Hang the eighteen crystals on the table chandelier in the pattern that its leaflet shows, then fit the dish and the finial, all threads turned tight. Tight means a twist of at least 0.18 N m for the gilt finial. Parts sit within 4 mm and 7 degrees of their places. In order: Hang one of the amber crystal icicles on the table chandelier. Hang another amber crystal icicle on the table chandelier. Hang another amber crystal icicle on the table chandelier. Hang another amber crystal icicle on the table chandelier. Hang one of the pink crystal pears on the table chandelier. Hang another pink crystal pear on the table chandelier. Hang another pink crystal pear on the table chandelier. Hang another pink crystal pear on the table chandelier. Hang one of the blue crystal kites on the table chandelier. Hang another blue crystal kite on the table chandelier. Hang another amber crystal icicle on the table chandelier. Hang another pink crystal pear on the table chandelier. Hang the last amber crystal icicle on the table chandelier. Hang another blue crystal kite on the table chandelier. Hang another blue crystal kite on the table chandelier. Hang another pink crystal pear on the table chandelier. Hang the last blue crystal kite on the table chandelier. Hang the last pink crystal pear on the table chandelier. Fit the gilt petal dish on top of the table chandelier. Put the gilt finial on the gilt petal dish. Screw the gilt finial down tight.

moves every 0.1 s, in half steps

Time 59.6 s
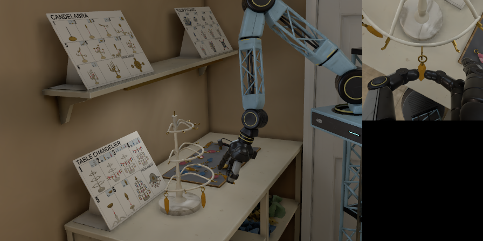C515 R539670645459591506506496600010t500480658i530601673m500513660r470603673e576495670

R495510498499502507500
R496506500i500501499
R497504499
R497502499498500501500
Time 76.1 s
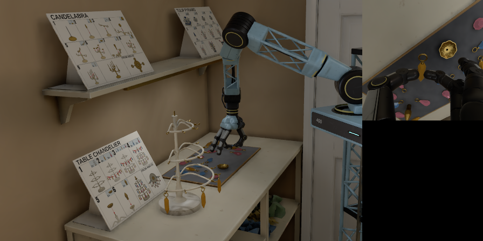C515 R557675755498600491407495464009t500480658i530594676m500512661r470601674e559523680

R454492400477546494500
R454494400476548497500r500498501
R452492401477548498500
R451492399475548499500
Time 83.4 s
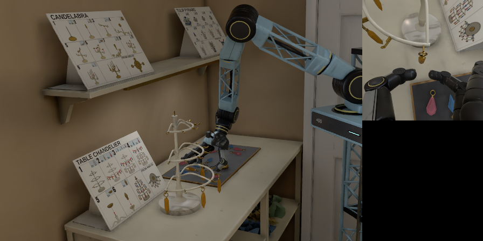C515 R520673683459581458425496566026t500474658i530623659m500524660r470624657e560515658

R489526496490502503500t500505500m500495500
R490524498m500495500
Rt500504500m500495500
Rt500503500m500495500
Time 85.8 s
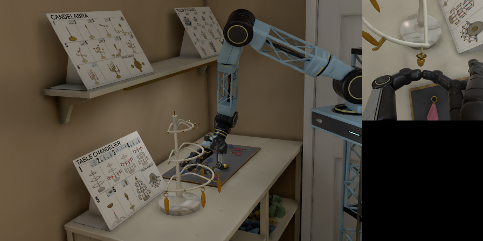C515 R518677682458579455425497567000t500487658i530613666m500507660r470611667e558519661

Rm500498499
hold
hold
R504494503t500499499i500501499m500500499r500501499
R508488512500496500500t500491500i500507496m500511500r500506495
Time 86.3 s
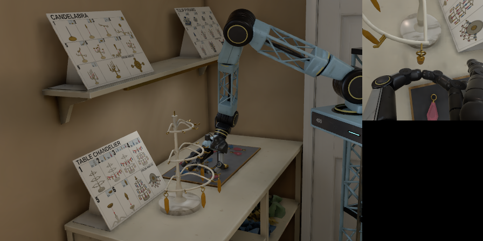C515 R519676683458579455425498567000t500487658i530611667m500507660r470611668e558519661

R514486531504482498500t500482502i500511492m500522501r500512491
R516488553509468495500t500480501i500512491m500524501r500513490
R515492573514456493500i500507494
R514496585520450490500i500505496
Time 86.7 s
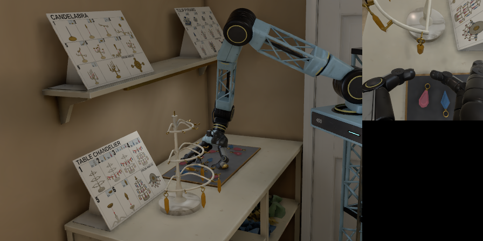C515 R522674693469582453414496551037t500469659i530622660m500529661r470624658e558519664

R510498591522446491500t500497500i500503497m500502500
R508500595525446492500t500499500
R506502596526448494500
R504502597528448497500
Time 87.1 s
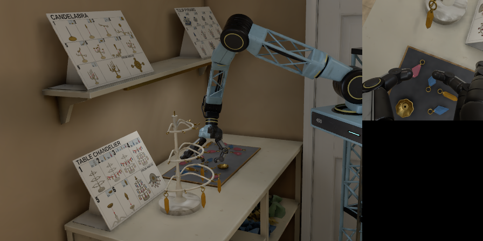C515 R525674712490591460401496515043t500466658i530624657m500532661r470625657e555525666

R502504596527448500500
R502504596529448503500
R500504597528448506500
R501504598526448507500
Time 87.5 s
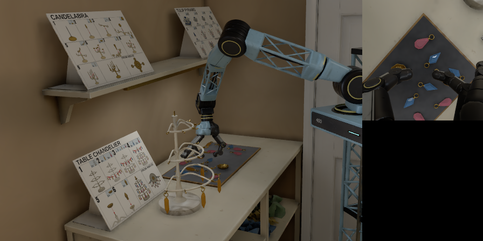C515 R526675732500597475403495477042t500466658i530624657m500531661r470625657e553530667

R499504599525448510500
R498506598524448512500
R499506595522448513500
R499506595522450516500e515494555
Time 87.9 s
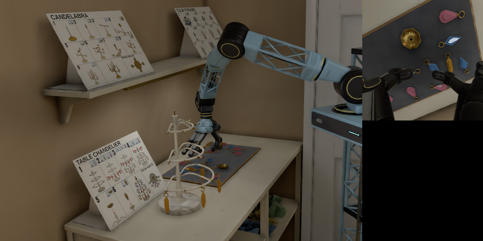C515 R525676752499600491419494442042t500466658i530624657m500531661r470625657e553533674

R499508595518452518500e522490570
R501508594516452519500e528488578
R503510590514452520500e532492585
R504512588513452520500e538494593
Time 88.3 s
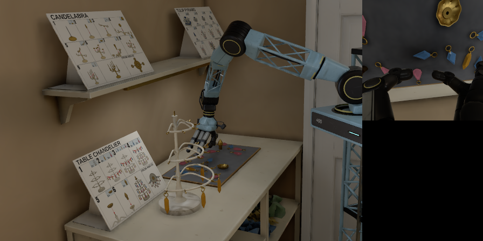C515 R525678772489599500445493417042t500466658i530624657m500531661r470625657e558531690

R507514589510454520500e545498603
R509516588508454521500e552504611
R514522585506454521500e558512614
R518526580505454522500e562522614
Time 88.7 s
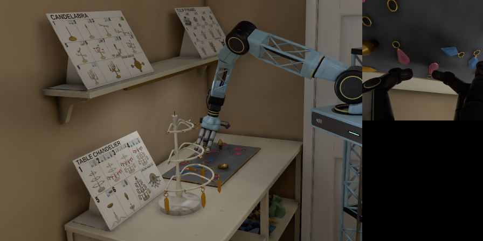C515 R527681790476597499476493403042t500466658i530624657m500531661r470625657e568533711

R521526568503460519500e558528601
R520522553501470515500
R514516531501482511500
R510512515499490507500
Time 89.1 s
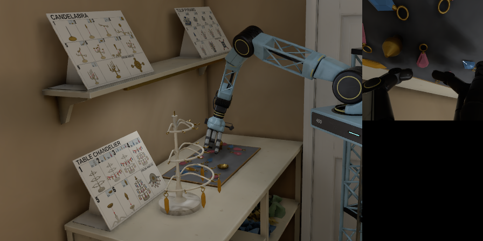C515 R531686801467594494500493400042t500466658i530624657m500531661r470625657e577539727

R503504505
hold
hold
hold
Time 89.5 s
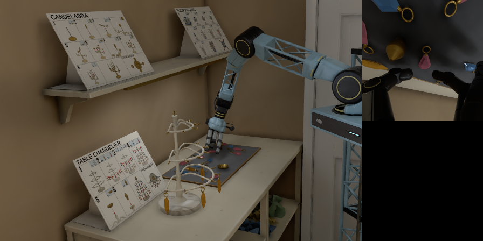C515 R531687802466594493502493400042t500466658i530624657m500531661r470625657e578539729

R502506495
R503512492
R504520489503498501500
R503522492
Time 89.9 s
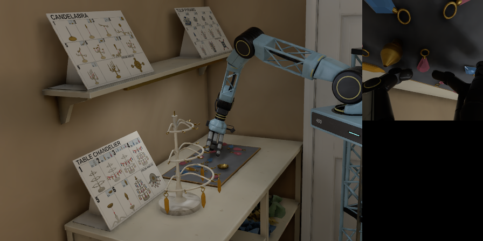C515 R532690800466594493502494400042t500466658i530624657m500531661r470625657e578540729

R502522495
R499520498
R500516500
R502510499
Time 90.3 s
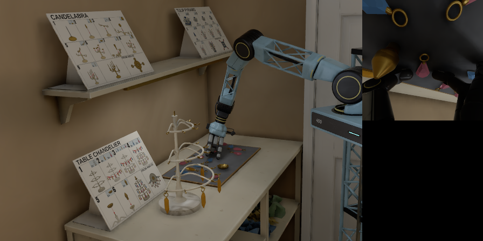C515 R532693800465594494502494400042t500467657i530624657m500531661r470625657e578542730

R502506499
hold
R501504497497500499500
R501504497
hold
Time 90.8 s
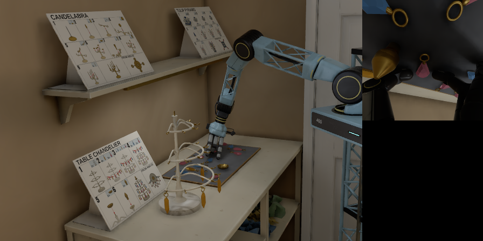C515 R532693800466594494503494400042t500467657i530624657m500531661r470625657e577543730

Rt500502501m500498499
Rt500505501m500494500
hold
Rm500495500
Rt500503501m500495500
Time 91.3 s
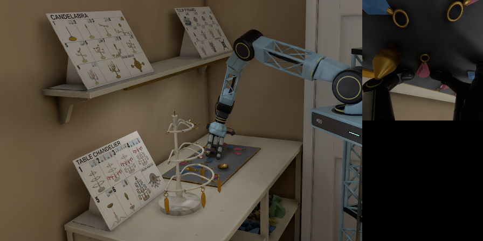C515 R532693800466594494503494400033t500470657i530624657m500526660r470625657e577543730

Rt500503501m500495500
Rm500495500
Rt500503500m500495500
Rt500504500m500499500
Rt500501499i500499501m500497498r500499500
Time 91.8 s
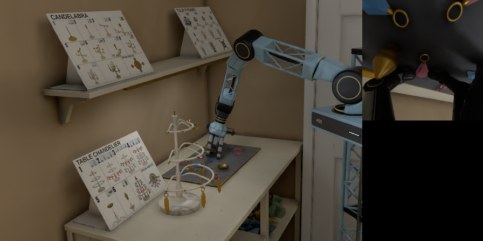C515 R532693800466594494502494400026t500473658i530624657m500522661r470625657e577543730

Rt500502499i500494505m500495497r500497503
Rt500501499i500493506r500495504
Rt500503499i500492506m500494498r500492506
Ri500492506
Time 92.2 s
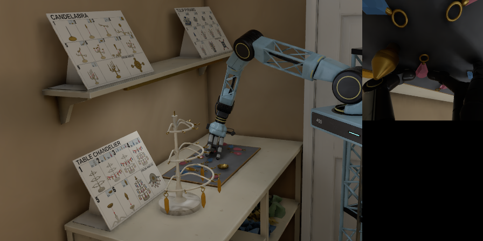C515 R532693800466594493502494400025t500473657i530619661m500520660r470618663e577543730

Ri500492506r500493505
Rr500495504
hold
Ri500493505r500497502
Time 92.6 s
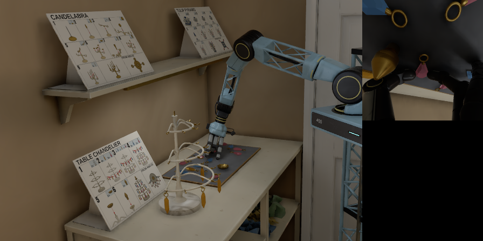C515 R532693800466594492502493400024t500473657i530618663m500520660r470612667e577543730

R500496500
R499486498
R500470496
R504456489503498501500t500504499i500495503m500494498r500498501
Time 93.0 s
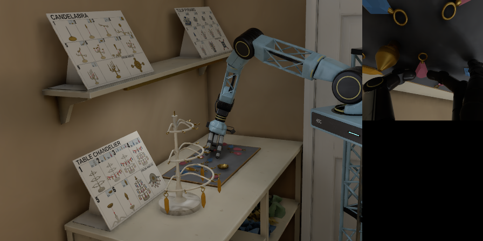C515 R532689800466594493503493400023t500473657i530612667m500519660r470610668e578541729

R511458470502492499500i500492505r500494504
R521468444500488500500t500503500i500492505m500496499r500493504e510444479
R532480417500488500500t500503499e514434475
R540480399500490500500t500504499i500495503m500495498r500495503e516428469
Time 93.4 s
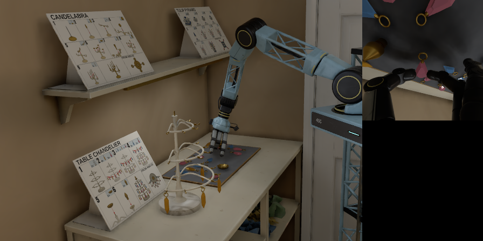C515 R537683787466594491510494401023t500473658i530604672m500519660r470604672e579529725

R542484384501488497500t500503499i500495502r500496502e516430465
R541486378501488497500i500496502r500496502
R543488377498488496500t500504498i500496502m500493497r500496502
R543488377498490496500t500505498i500496502r500496502
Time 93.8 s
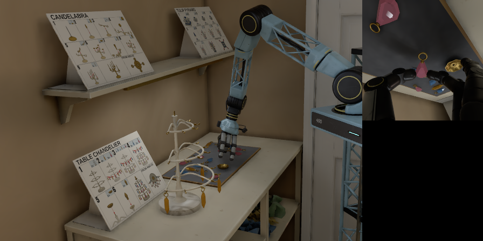C515 R545680762468594490517495402023t500474658i530599674m500519660r470599674e583515718

R540490376500488496500m500491496r500496502
R539490375500488496500t500506497i500497502e517452467
R539490375499488494500i500498501m500490495r500497501e515454468
R538490375499488494500
